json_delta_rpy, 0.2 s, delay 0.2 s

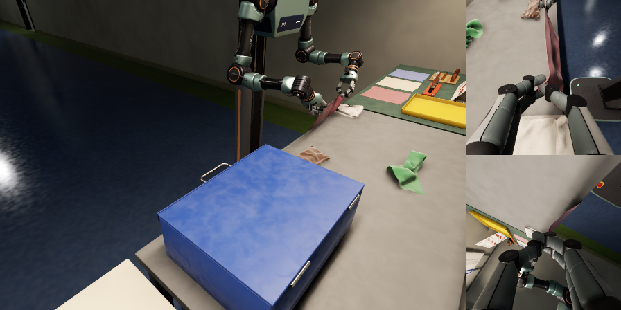R 407 -135 943, 11 75 -66, -87 -25 -43, 0, tips 0 1 143, 12 -9 141, -12 2 148. L 409 130 944, 11 -74 -66, -99 0 -17, 0, tips 0 0 144, 12 -4 146, -12 -2 146. Base. Camera 888 -1325 1458, -55 64 -54, 76 65 0

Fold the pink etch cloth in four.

{"right": {"position": {"x": 27.7, "y": 0.2, "z": -10.9}, "rotation": {"roll": -0.7, "pitch": 1.8, "yaw": -1.9}}, "left": {"position": {"x": 27.0, "y": 0.8, "z": -9.9}, "rotation": {"roll": 0.2, "pitch": -0.2, "yaw": 0.5}}}
